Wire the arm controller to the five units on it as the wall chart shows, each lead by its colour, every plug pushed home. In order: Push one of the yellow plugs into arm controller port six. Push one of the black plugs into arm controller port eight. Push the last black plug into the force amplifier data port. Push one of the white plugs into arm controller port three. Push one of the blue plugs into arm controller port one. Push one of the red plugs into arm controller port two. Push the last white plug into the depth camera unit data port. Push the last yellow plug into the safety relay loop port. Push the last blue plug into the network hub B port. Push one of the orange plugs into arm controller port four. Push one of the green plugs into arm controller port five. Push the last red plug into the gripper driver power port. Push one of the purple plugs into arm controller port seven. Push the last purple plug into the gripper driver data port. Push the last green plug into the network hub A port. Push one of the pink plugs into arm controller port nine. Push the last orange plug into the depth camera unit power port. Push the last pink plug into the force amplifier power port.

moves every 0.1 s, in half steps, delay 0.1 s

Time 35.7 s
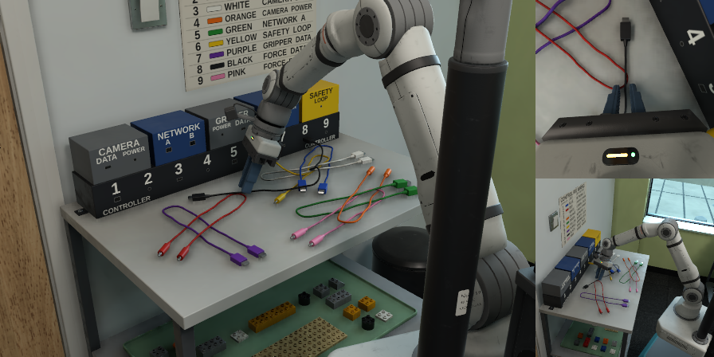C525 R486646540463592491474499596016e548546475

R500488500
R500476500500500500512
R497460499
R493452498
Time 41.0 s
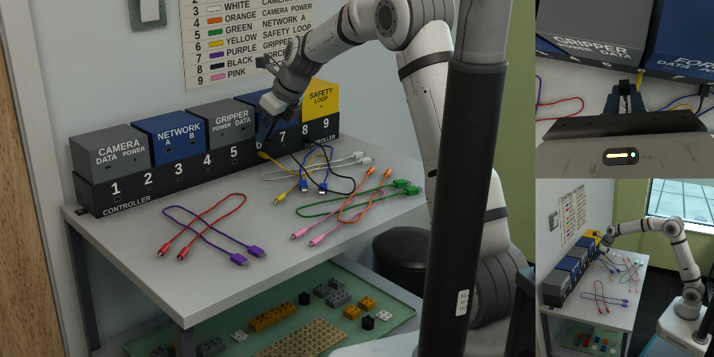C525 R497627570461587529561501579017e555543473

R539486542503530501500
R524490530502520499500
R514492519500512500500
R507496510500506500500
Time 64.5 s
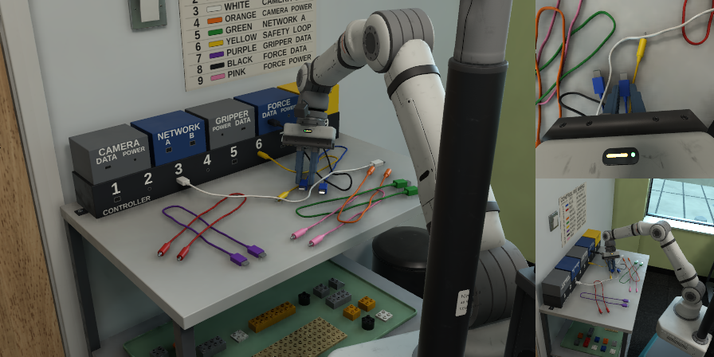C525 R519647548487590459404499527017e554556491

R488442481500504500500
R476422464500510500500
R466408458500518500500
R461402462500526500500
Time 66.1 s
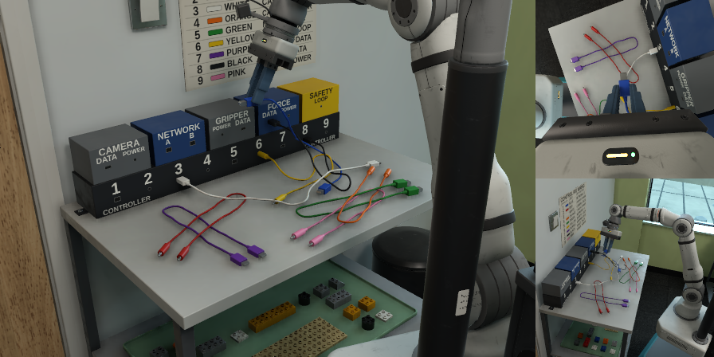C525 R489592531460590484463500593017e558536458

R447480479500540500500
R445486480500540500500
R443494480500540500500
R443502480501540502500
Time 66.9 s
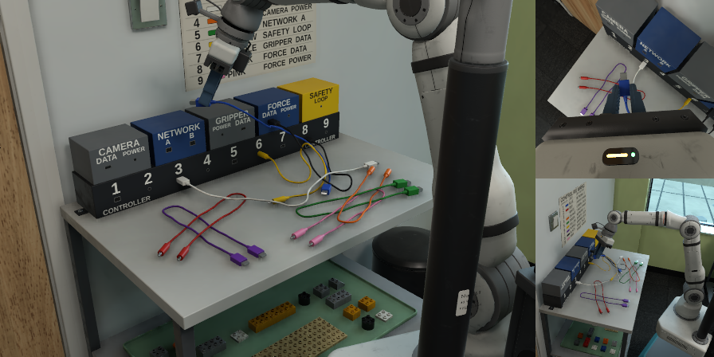C525 R466592522458590509520500598017e554534449

R443530480499540503500
R443538480499540503500
R444546482500540500500
R444552482500540500500
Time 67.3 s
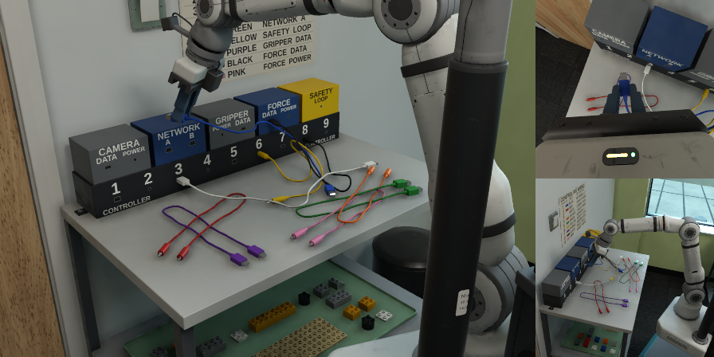C525 R456599519461590518544501590017e550535448

R443562480500540500500
R441572481501540502500
R437582480501536502500
R438588482500530500500
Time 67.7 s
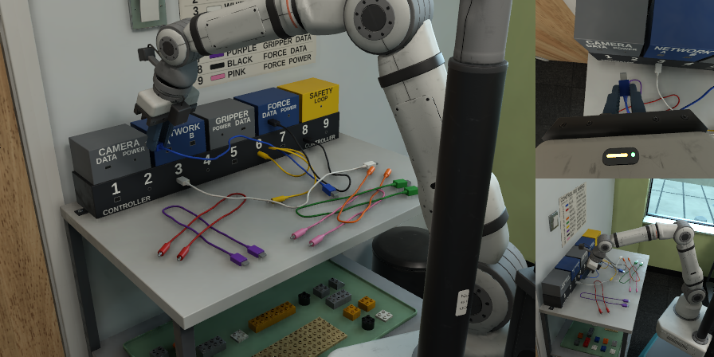C525 R443612515468590529568501573017e541538449

R439594488500522500500
R446594494501514502500
R454586502
R465572509
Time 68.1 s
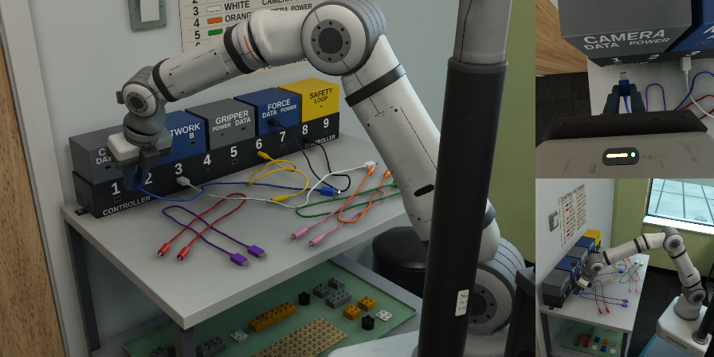C525 R431632513472590533578500563017e527545452

R478550511
R490530507
R497512503
hold
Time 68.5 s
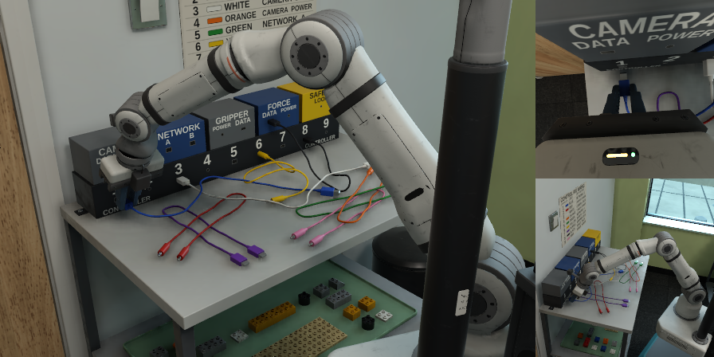C525 R427642514472590533578501563017e520551455

hold
R500500500
hold
R497500503499500498500
R494500506
R492500509
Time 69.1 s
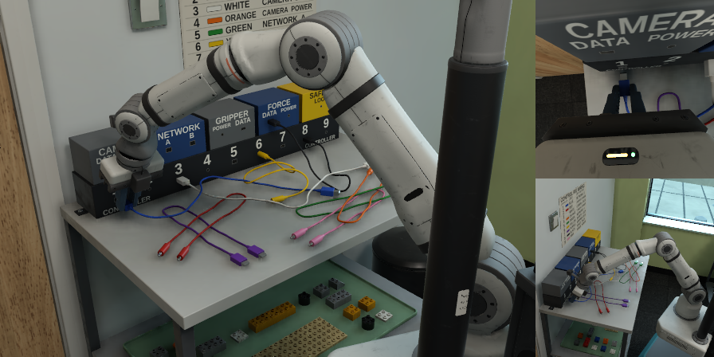C525 R427642515473590533577500563017e519552456

R494500508
R494498508
R494498508
R494500506
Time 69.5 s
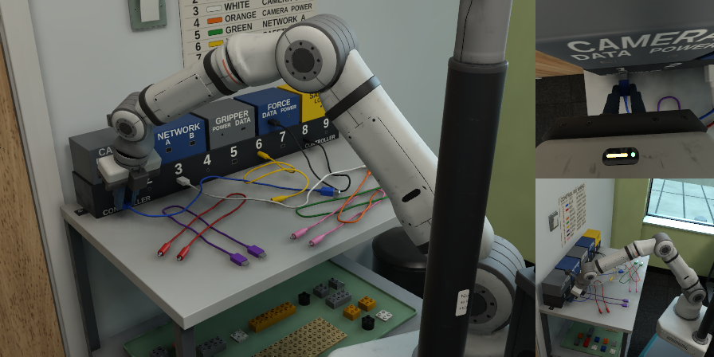C525 R426642516473590533578500563017e518553457

R494500506
R492500509500500500500
R491500511
R491500511
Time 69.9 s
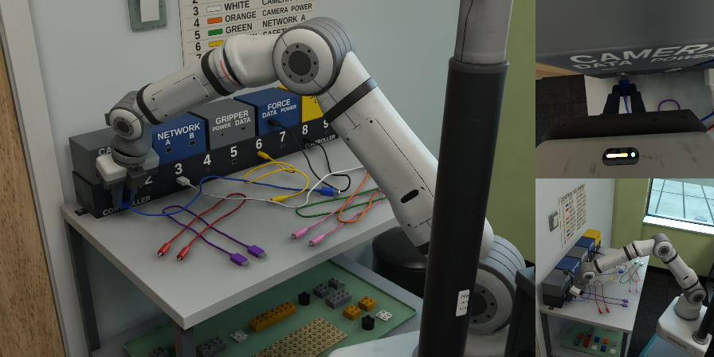C525 R424642518473591533578500563017e517554458

R491500511
R490500514
R490500514
hold
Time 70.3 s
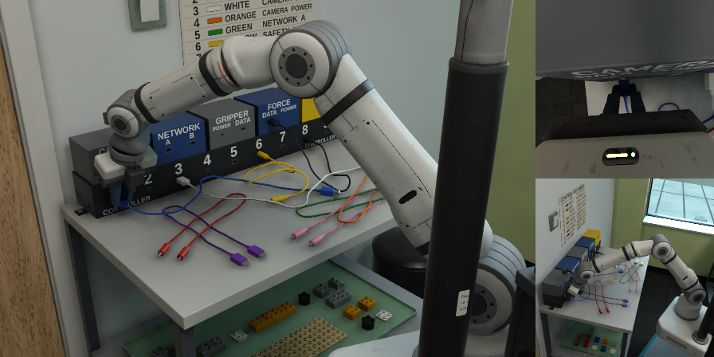C525 R423642519474591532578500563017e516556459

hold
R495500506501500502500
R498500501500500500515
R500500500500500500511
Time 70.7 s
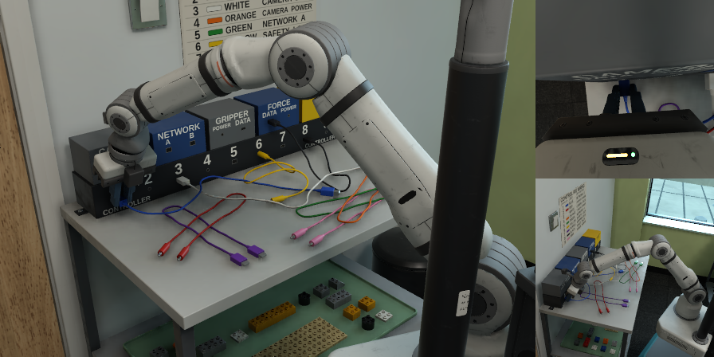C525 R423642519474591531578501563017e516556459

hold
hold
hold
hold
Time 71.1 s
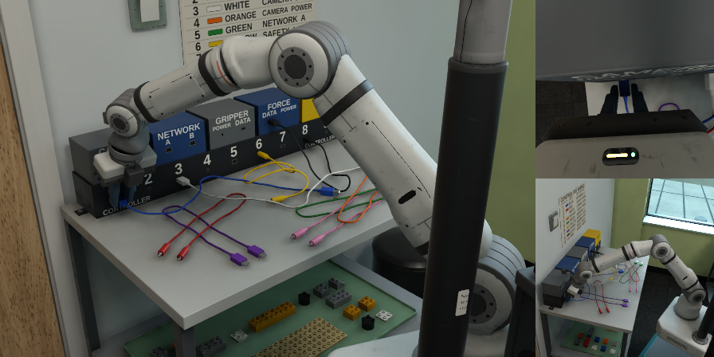C525 R423642519474591532578501563028e516555459

R499496498
R499486498
R501470497500498500494
R503444497500496500500
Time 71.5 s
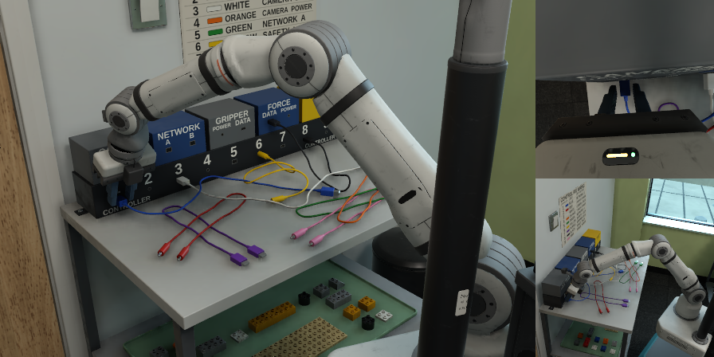C525 R423639519474591531577500563022e516555458

R508422493500494500500
R515410482500486500500
R523412472500476500500
R529426466500468500500
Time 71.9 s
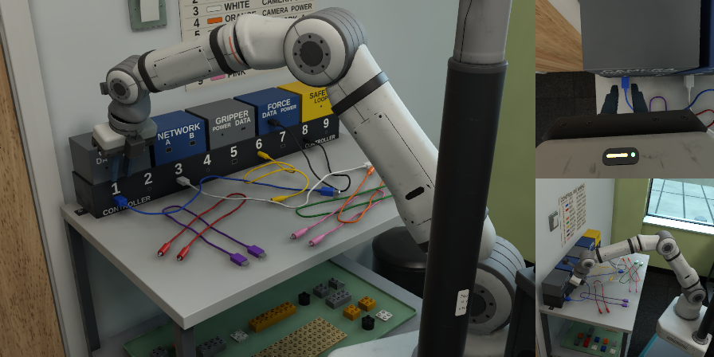C525 R425624516471591530572501569022e521550456

R534444462500464500500
R532462462500464500500
R533474464500462500500
R531484465499462498500
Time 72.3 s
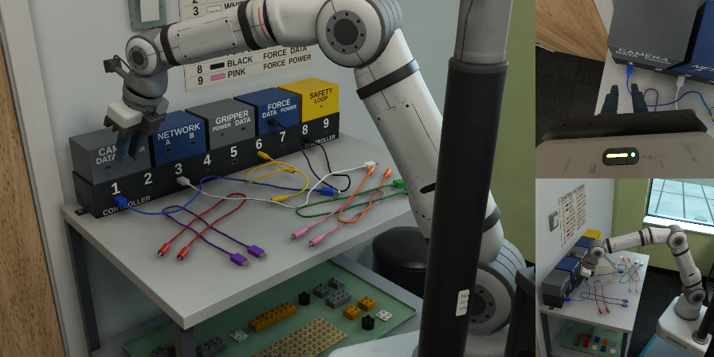C525 R432613509464591522553500585022e532542451

R531490465499462498500
R529496466500462500500
R528500468500462500500
R528502468500462500500
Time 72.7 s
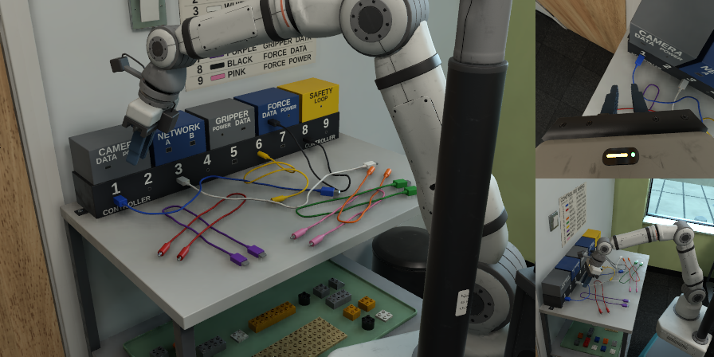C525 R439612501459591510524500597022e541537447

R526506469500462500500
R526508471500462500500
R525512473499462498500
R523512474499462498500
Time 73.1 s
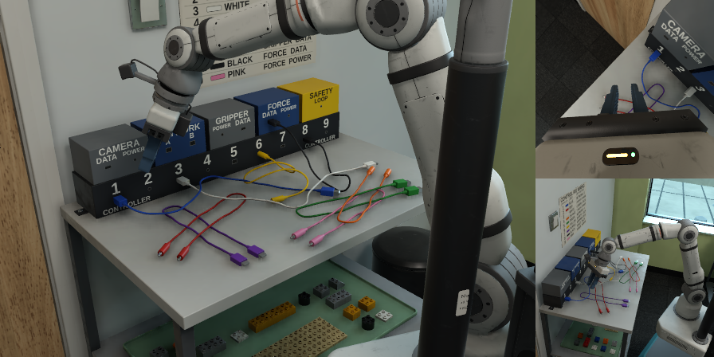C525 R444613495458591500500500600022e544536446

R523514474498462501500
R523516474498462501500
R523520474500462500500
R520520477500462500500
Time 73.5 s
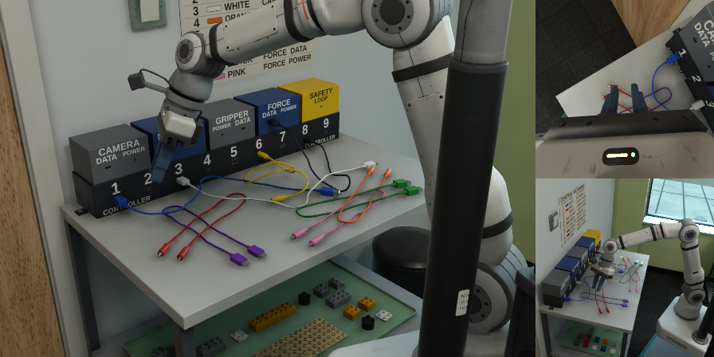C525 R449617489460591487470500595022e546535446

R521522479500462500500
R519524479500462500500
R521524479500462500500
R519524479499462498500
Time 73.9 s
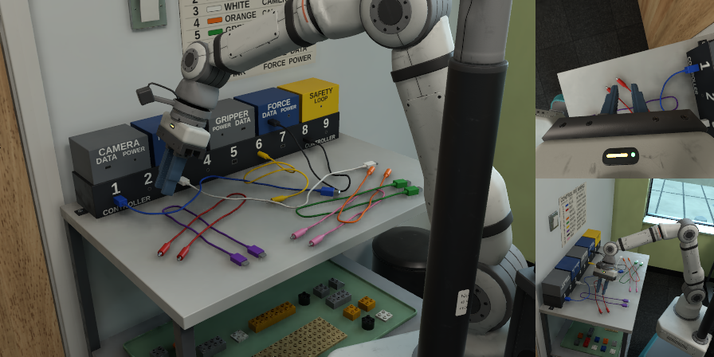C525 R453621485464590477445500583022e546536447

R517526482499462498500
R515528482500462500500
R515528482500462500500
R514530483500462500500
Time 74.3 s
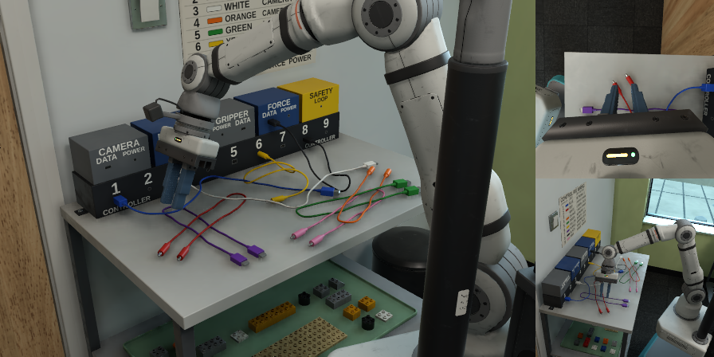C525 R457627481472591468424500565022e543537449

R512532486500462500500
R513534488500462500500
R511534488500464500500
R508530491500468500500
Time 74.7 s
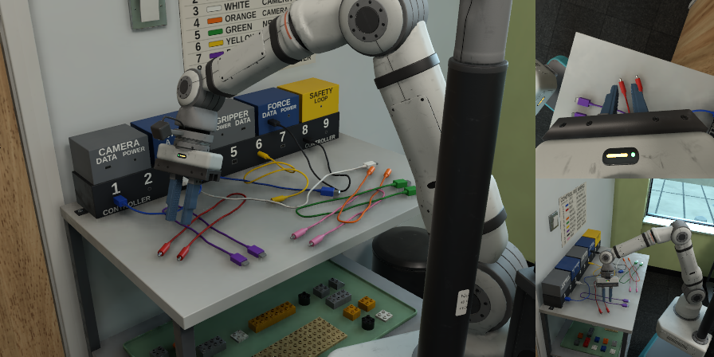C525 R459633478481591462411499545022e540539451

R506526494500474500500
R503520497500482500500
R504516499500490500500
hold
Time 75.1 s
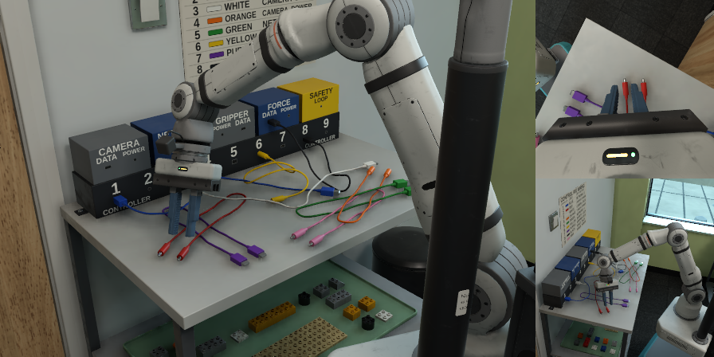C525 R460639477487591459404499529022e535541454

R500502500
hold
R500500500
hold
R501508502
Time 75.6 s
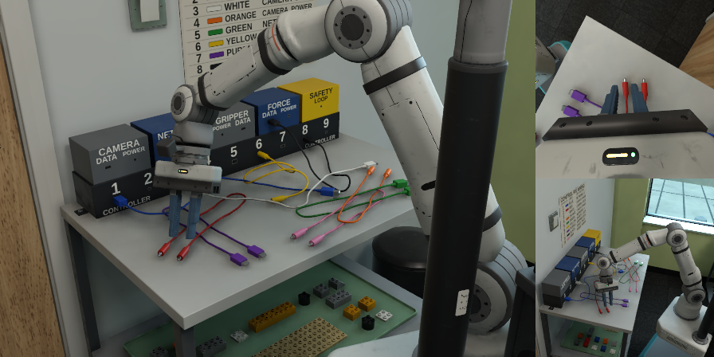C525 R460639477487591460404499528022e535542454

R499520503
R499530503499498498500
R501532502
R501528502
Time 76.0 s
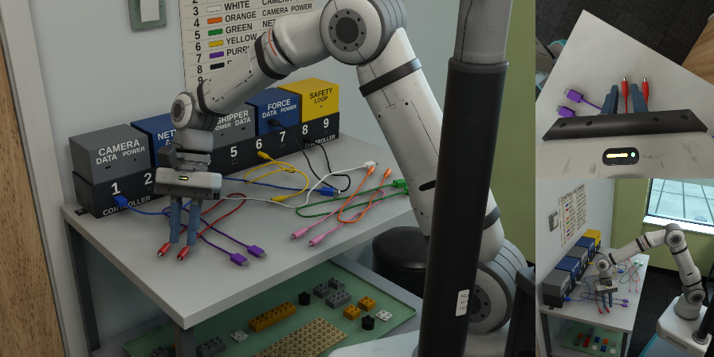C525 R460645478488591459404500528022e533543456

R501522502
R500514500
R500508500
hold
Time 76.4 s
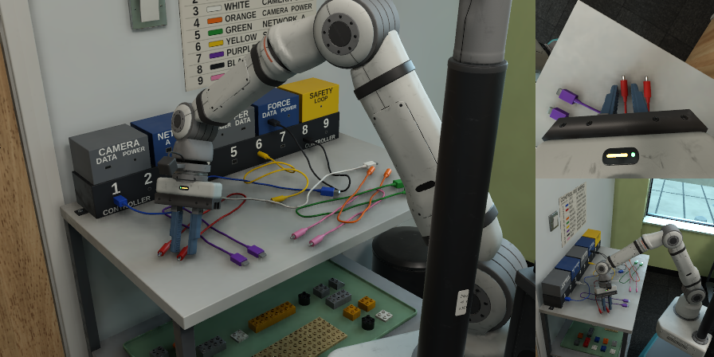C525 R460648478488591459404500528022e532544457

R500502500
R500500500500500500478
hold
hold
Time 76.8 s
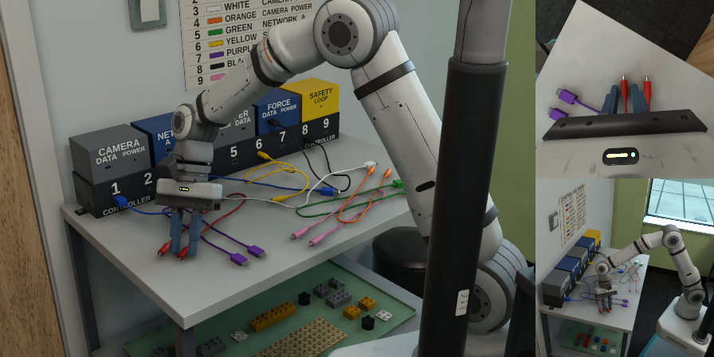C525 R460648478488591459404500528019e532544457

hold
hold
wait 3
R500488500
R501476502500502500500
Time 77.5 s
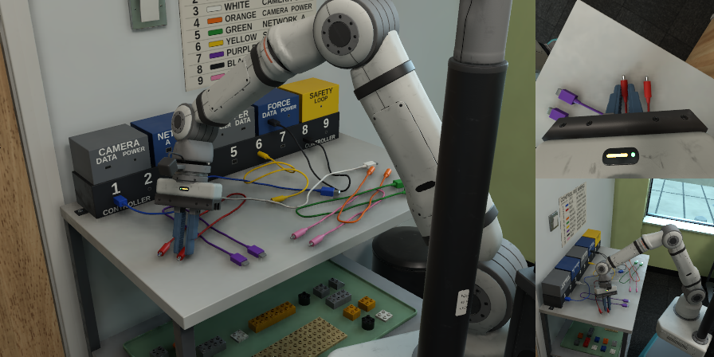C525 R460648478488591459404500528011e532544457

R498466507500510500500
R494464514500518500500
R492464521500528500500
R490468526500534500500
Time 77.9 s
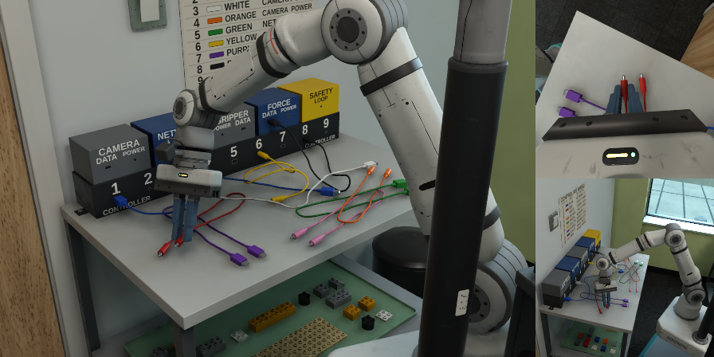C525 R459641480485591461407500536011e534543455

R488474529500538500500
R489480531500540500500
R491482530500540500500
R488484529500538500500
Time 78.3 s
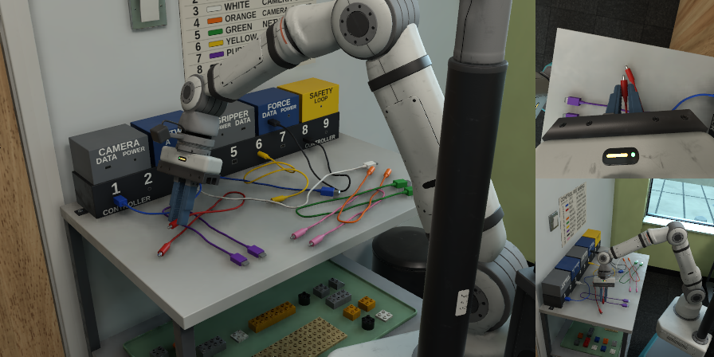C525 R457636487474591467423501563011e538541455

R488486529500538500500
R489488531501540502500
R491488530501540502500
R488490529500538500500
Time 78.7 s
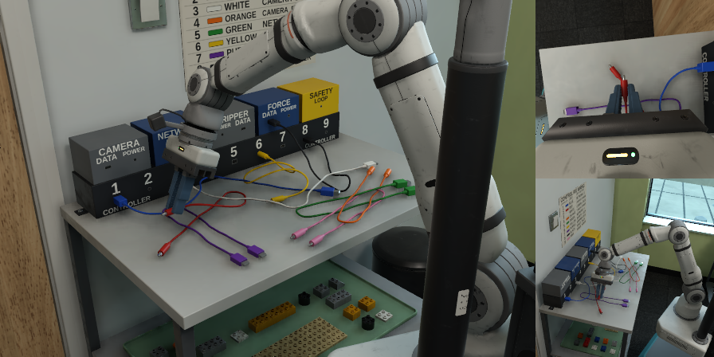C525 R454633493465590476444500583011e541539454

R488492529500538500500
R489494531500540500500
R489492531501540502500
R488494529501538502500
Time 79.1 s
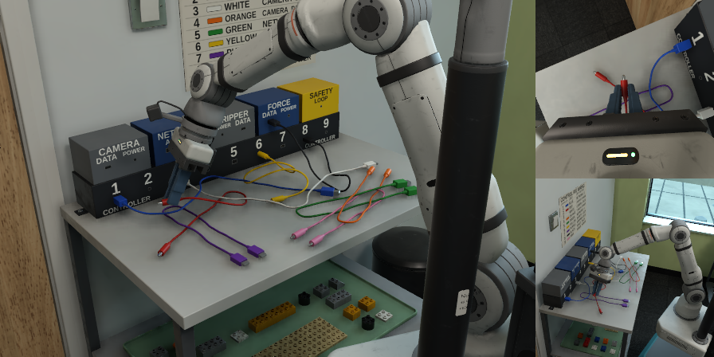C525 R452632499460590485466501594011e541539454

R488496529500538500500
R489496531500540500500
R487496531500540500500
R488498529500538500500
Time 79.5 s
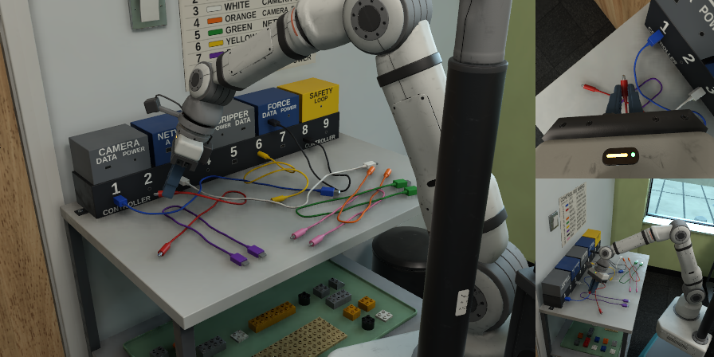C525 R450631506457590498497501600011e541539454

R488500529500538500500
R489500531503540501500
R489500531503540501500
R489502531500538500500
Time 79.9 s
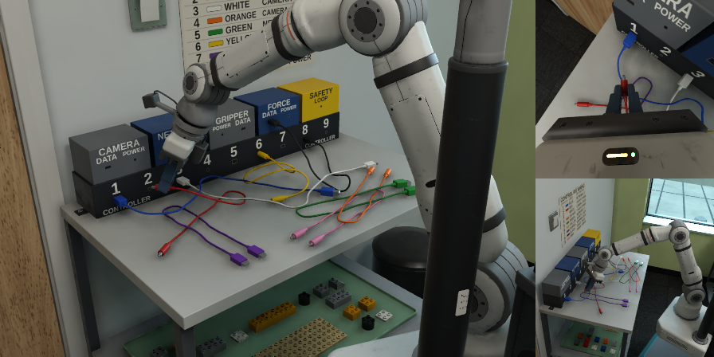C525 R447631511458590509522500598011e540540454

R489504531500538500500
R489508531500540500500
R486510530500540500500
R487512531500540500500
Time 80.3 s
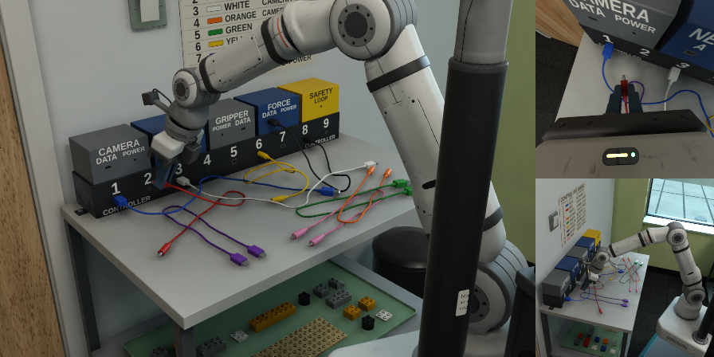C525 R445632518462590520548501588011e537541455

R487516531500540500500
R489520531503538501500
R488528529503532501500
R490534522500526500500
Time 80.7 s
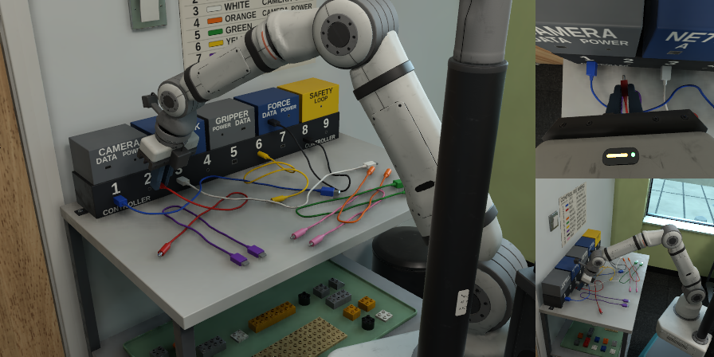C525 R442637525469590531572500570011e530546458

R494532514500518500500
R497524509500510500500
R499514503
hold
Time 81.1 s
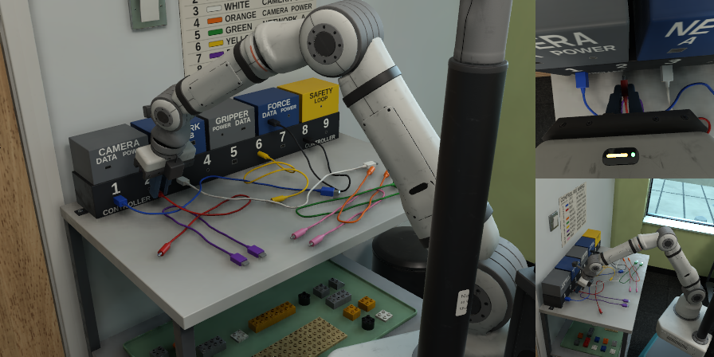C525 R441642527473590533578501563011e527548460

hold
R502498499
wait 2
R499498503
R495498506
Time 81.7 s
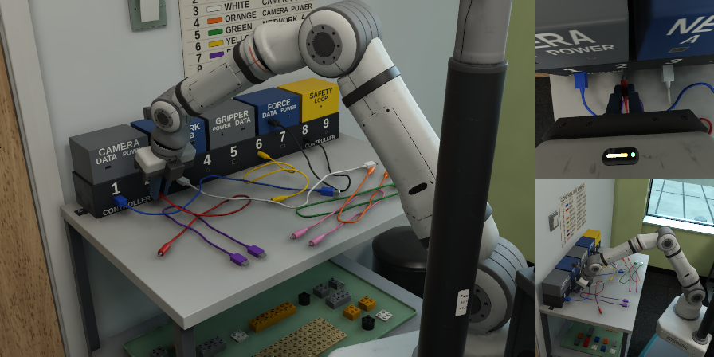C525 R441642527472590533578501563011e527548460

R494500508
R494500508
R494500508
R494500508
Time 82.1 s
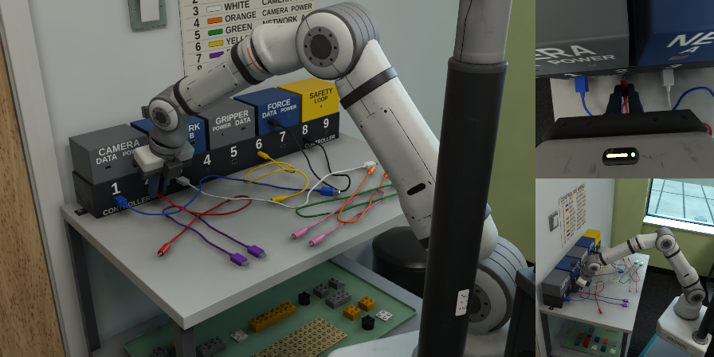C525 R440642529472590533578501563011e525549461

R494500508
R494500508
R493500511
R491500511
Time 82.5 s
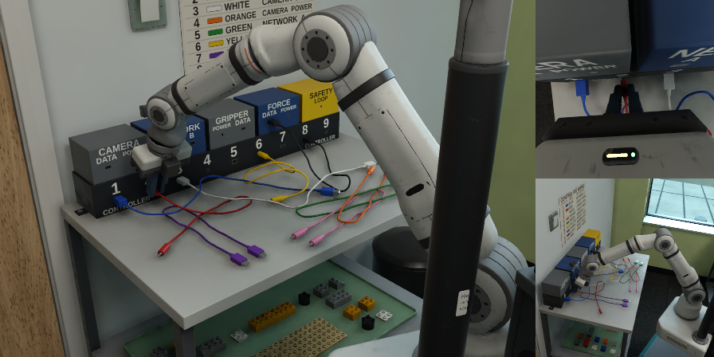C525 R439642530473590533578501563011e525550462

R492500513
R490500514
R492500513
R493500511
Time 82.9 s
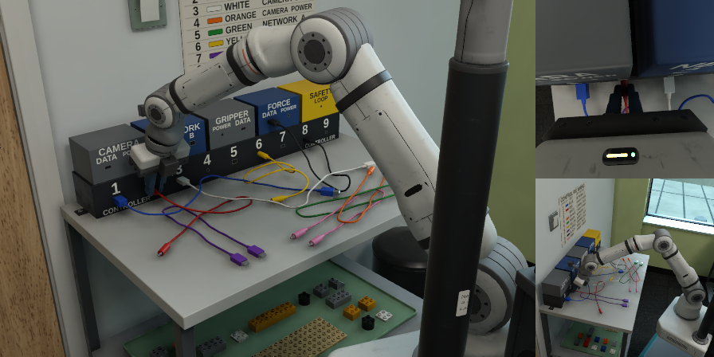C525 R438642531473591532578501563011e524552463

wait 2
R495500506503500501500
R500498500500500500514
R500498500500500500512
hold
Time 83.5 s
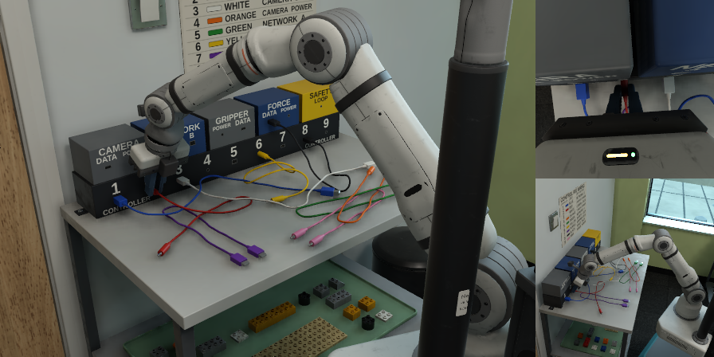C525 R438642531474591531578501563017e524551463

hold
R500498500
R500486500
R502468499500500500488
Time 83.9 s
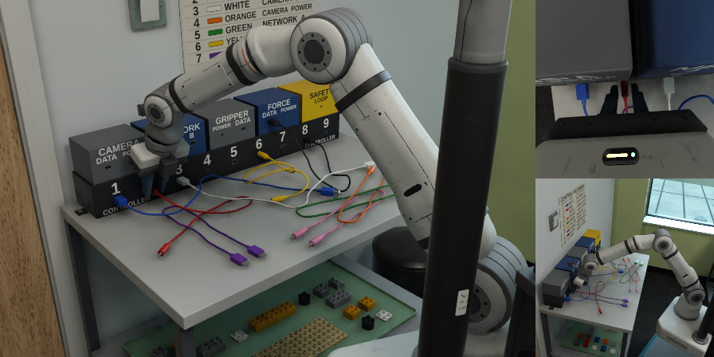C525 R438642531473591532578501563023e524551463

R508440499500502500500
R519418500500506500500
R539406504500514500500
R563410505500520500500
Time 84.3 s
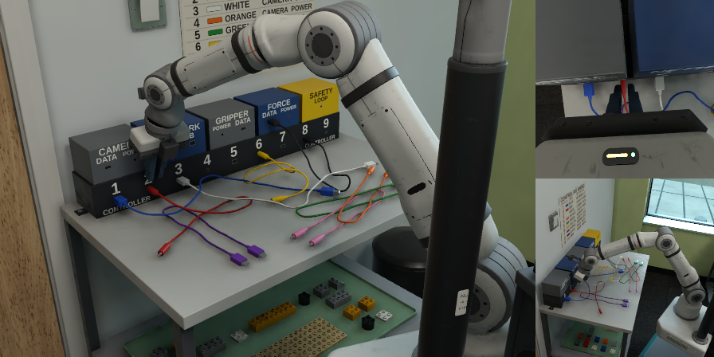C525 R440631531474591532579501562011e527548460

R585426509500528500500
R599442515500534500500
R607462519500538500500
R610476522500540500500
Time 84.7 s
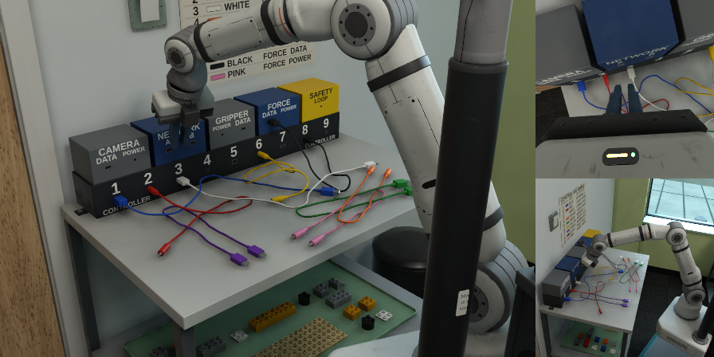C525 R456615533480591537589501546011e539540455

R610490524499540498500
R609498526499540498500
R605506527499540498500
R606508529500540500500
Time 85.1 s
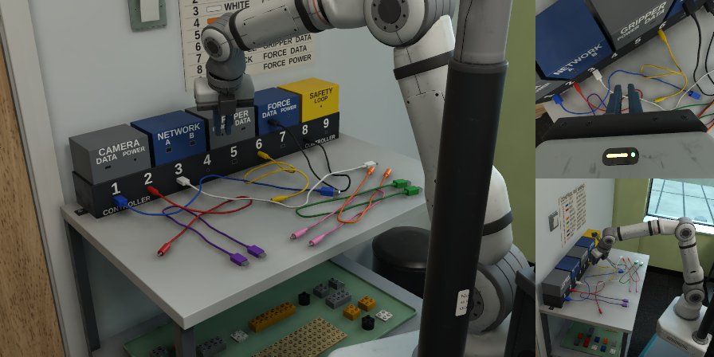C525 R478612538491591540598501519011e549536451

R603514532500540500500
R603518532500540500500
R599524534499540498500
R599526535499540498500
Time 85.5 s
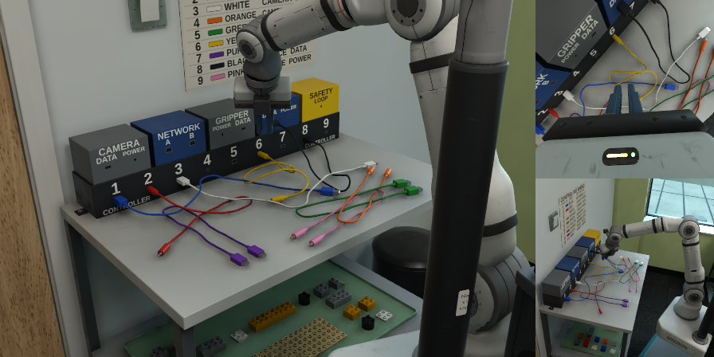C525 R500615544503591541600501490011e555534451

R598526538501540497500
R596530539501540497500
R593532542500540500500
R592536544500540500500
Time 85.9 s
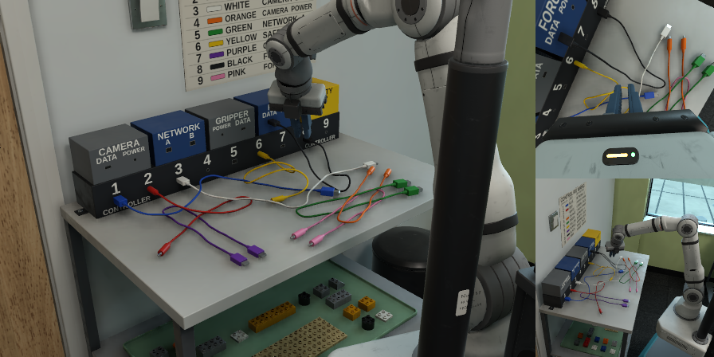C525 R523621553517591538591500459011e558535456

R592536546502540499500
R590540547501540497500
R587542550499540498500
R583542549500538500500
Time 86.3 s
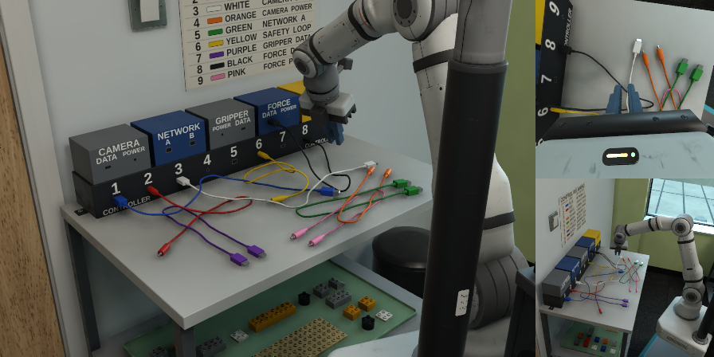C525 R542629563527591531575500434011e559539467

R571540547500534500500
R558534538502528499500
R538528528501520497500
R524518516500512500500
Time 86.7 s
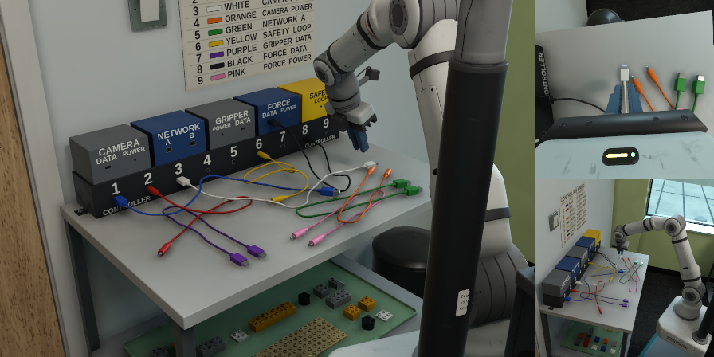C525 R556638572533591524558500419011e561544477

R509510508500504500500
hold
hold
hold
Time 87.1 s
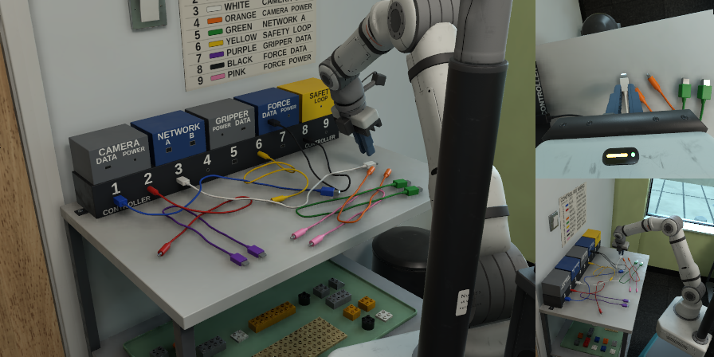C525 R558640573534591523556500417011e561545479

hold
R497502497
R494504495
R492504494500498500500
R492506494
